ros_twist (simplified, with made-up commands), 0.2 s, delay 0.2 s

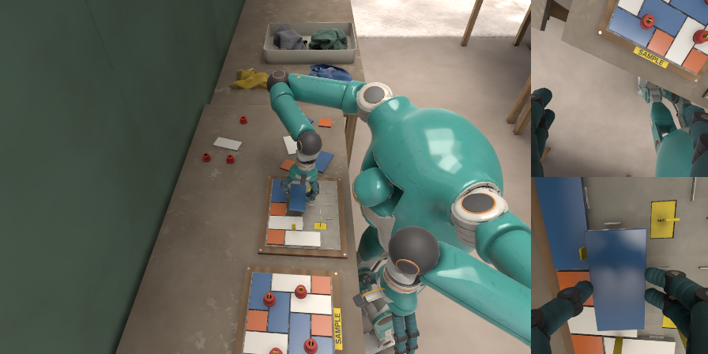R 305 -175 73, 11 -6 -99, -92 37 -12, 50, tips 0 -35 145, 12 32 146, -12 32 146. L 322 346 284, 0 0 -100, 0 -100 0, 126, tips 0 75 145, 12 -74 147, -12 -74 147. Base. Camera 598 570 995, -16 -67 -72, -96 29 -5

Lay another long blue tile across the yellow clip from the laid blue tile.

right_twist: {linear: {x: -0.001, y: 0.002, z: -0.005}, angular: {x: 0.00, y: 0.00, z: 0.00}}
right_gripper: {position: 0.035}
right_thumb: {thumb_x: 0.000, thumb_y: 0.000, thumb_z: 0.000}
right_index: {index_x: 0.000, index_y: 0.000, index_z: 0.000}
right_middle: {middle_x: 0.000, middle_y: 0.000, middle_z: 0.000}
left_twist: {linear: {x: 0.000, y: 0.000, z: 0.000}, angular: {x: 0.00, y: 0.00, z: 0.00}}
left_gripper: {position: 0.126}
left_thumb: {thumb_x: 0.000, thumb_y: 0.000, thumb_z: 0.000}
left_index: {index_x: 0.000, index_y: 0.000, index_z: 0.000}
left_middle: {middle_x: 0.000, middle_y: 0.000, middle_z: 0.000}
cmd_vel: {linear: {x: 0.000, y: 0.000}, angular: {z: 0.00}}
